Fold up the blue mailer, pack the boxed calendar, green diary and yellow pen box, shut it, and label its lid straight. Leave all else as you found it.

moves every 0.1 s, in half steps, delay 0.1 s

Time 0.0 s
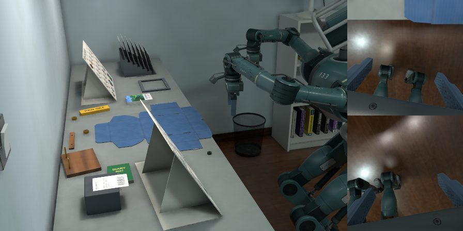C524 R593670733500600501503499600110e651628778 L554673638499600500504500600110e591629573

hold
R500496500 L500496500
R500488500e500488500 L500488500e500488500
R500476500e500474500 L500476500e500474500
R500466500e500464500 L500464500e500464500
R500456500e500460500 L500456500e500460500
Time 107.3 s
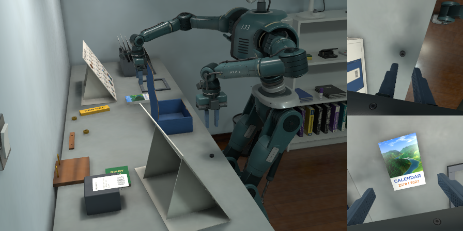C524 R447676755501600500478500598110e511605791 L528671595500600500598499520026e592600559

hold
hold
R496520498500498500500
R492542496
R488572497501498502500 L500500500
R488590497500496503500
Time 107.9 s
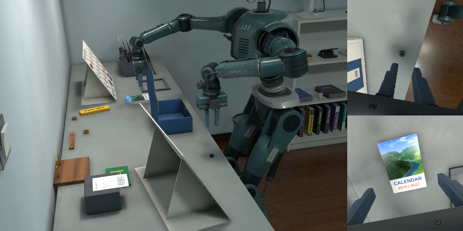C524 R446681755501600500477500597110e510607789 L529671595500600500598500520026e592600559

R492592499
R494578499e491534474
R497550500
R500524500501500502473
R500510500
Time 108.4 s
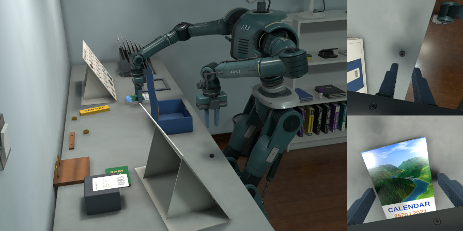C524 R444702754500600500476500597110e508617783 L529671595500600500598499520026e593600559

hold
hold
hold
hold
R500498500500500500490
R500486500
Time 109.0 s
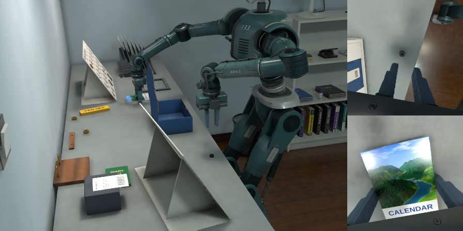C524 R444703754500600500475500597094e508618782 L529671595500600500598500520026e593600559

R500470500
R500444500
R502420499
R509408498499496498500
R518410494499492498500e513450527
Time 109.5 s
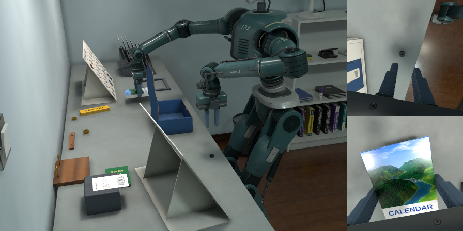C524 R444691754499600500476500597094e509612786 L529671595500600500598499520026e593600559

R539426485500484500500e518458534
R561444478500474500500e530470543
R582462472502466499500e534478544
R594472468502460499500e534482542
R600476466502458499500
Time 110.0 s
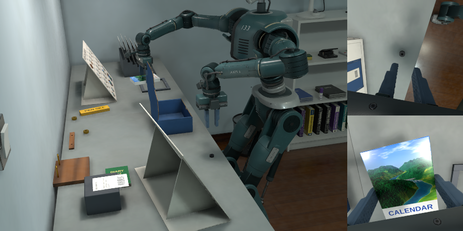C524 R457673750499600500457499590094e515602797 L529671595501600500598499520026e593600559

R599478465499456498500
R592480460499456498500
R584484451502456499500
R562494433502458499500
R544504416499458498500e459496453
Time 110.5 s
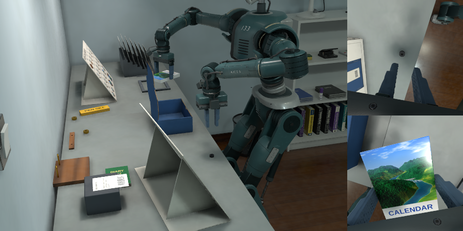C524 R483667739499600500425499566094e522600803 L529671595500600500598499520026e593601559

R530512404499456498500e447496435
R519516397500456500500e443500423
R515518395500458500500e447504417
R515514395498458501500e453506412
R517514397498458501500e460510408
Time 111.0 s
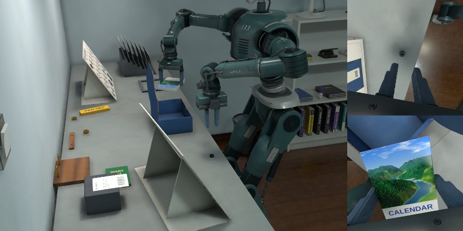C524 R491670713500600500405500530094e508600785 L529671595500600500598499520026e593600559

R517514397500458500500e466508403
R515516395500458500500e473508402
R512518400498460501500
R498520416498468501500
R486526435498476501500
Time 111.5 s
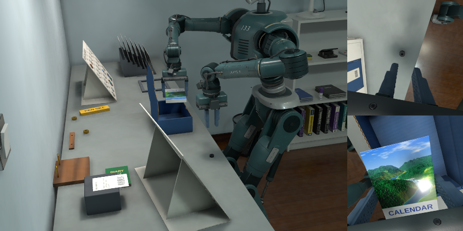C524 R495675685500600500401500490094e499603758 L529671595500600500598499520026e593600559

R478526461498486501500
R477518483
R485510494
R494502499
hold
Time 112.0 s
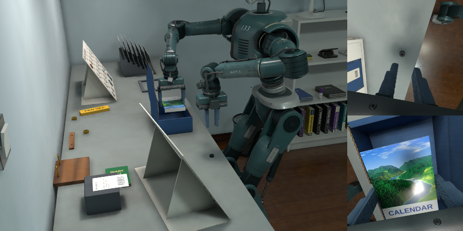C524 R490680674500600500402500478094e499607748 L529671595500600500598500520026e593600559

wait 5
R500498500
hold
hold
hold
R497514500
R493534498
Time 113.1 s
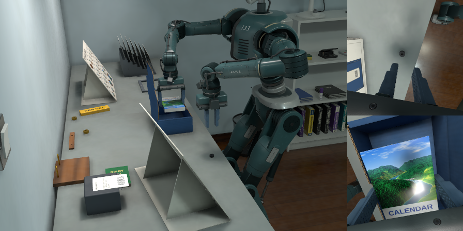C524 R490680675500600500402499478094e499607748 L529671595500600500598499520026e593600559

R493558498502500499500
R494576499e504536482
R494576499
R499562498
R500540500
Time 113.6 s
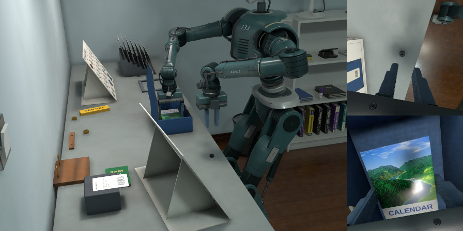C524 R489698674500600500402501478094e500616744 L529671595500600500598500520026e593600559

R500520500500500500512
R500508500
hold
hold
hold
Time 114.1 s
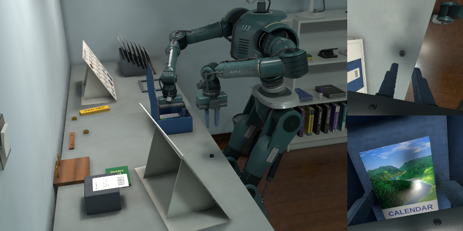C524 R489702674500600500402501478106e500619743 L529671595500600500598499520026e593600559

hold
R500484500
R500464500
R503438500
R507420502500500500500e493452518
R518410504e494444515
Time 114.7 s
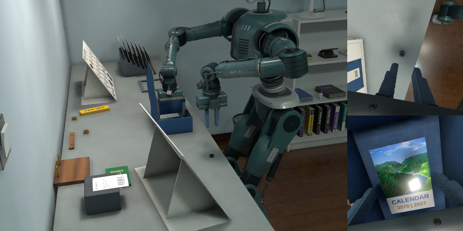C524 R489692674500600500402500478106e499615745 L529671595500600500598499520026e593600559

R528410507
R530416513497502500500
R527424522494504499500
R513442543493508498500
R499462564493508498500
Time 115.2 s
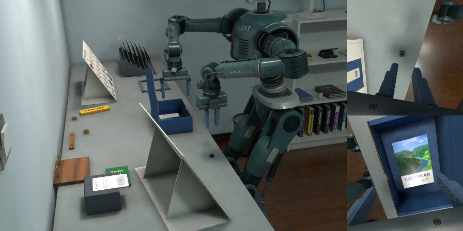C524 R496669678500600497402499481106e499602753 L529671595500600500598499520026e593600559

R490482583490508497500e519488594
R487494598490508497500
R486500604492508499500
R485502602492508499500
R480500599492508499500
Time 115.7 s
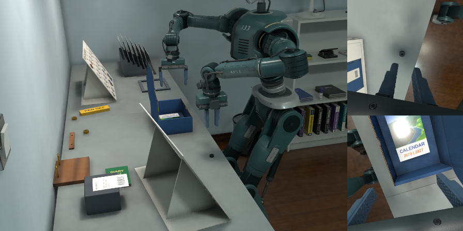C524 R493666703501599488401499489106e506600780 L529671595500600501598500520026e593600559

R473500593492508499500
R456500584492508499500e549504564
R437500573493510500500e536502543
R423500564493510500500e523502523
R412500560491508502500
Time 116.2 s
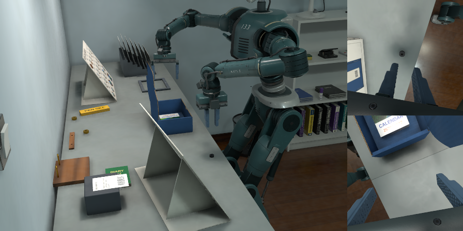C524 R481666727500598480400500497106e519603801 L529671595500600500598500520026e592599559

R410498556491508502500
R410498556491508502500
R413500557491510502500
R413500557491510502500
R416500554493508500500
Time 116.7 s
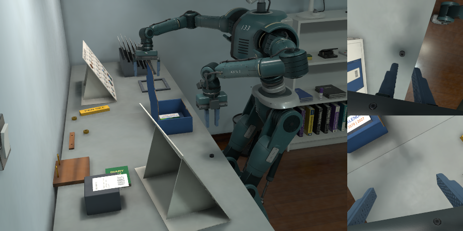C524 R456666743498596471400500505106e520605802 L529671595500600500598500520026e593600559

R422500550493508500500
R442500537494506502500e479500476
R463500524497504502500
R483498511
R496500501
